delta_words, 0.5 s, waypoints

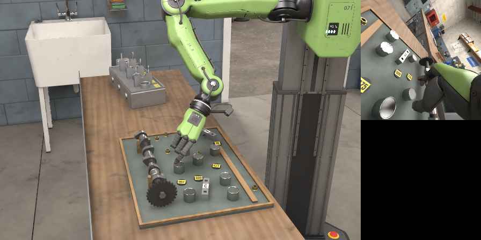R -9 637 1094, -44 90 2, -23 -8 -97, 28, tips 15 17 124, 15 77 125, 6 43 74, -10 40 66. Base. Camera 1562, -1 43 90, 100 1 0

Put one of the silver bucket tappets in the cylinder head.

R left 1 down 28 tipaway 4 ccw 7 tipright 6 open 1t500499501i500500500m500500500r501500500 B500500500
